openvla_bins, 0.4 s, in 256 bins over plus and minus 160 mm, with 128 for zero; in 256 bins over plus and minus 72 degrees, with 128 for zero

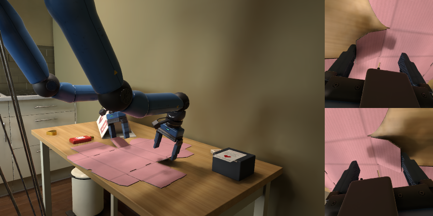R 11 179 1019, -24 91 34, 72 41 -57, 89. L -208 142 1204, 19 98 -3, 74 -16 -65, 91. Base. Camera 390, 3 -99 -16

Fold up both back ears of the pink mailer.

114 102 137 139 126 140 81 144 107 112 117 129 116 82 128 128 128
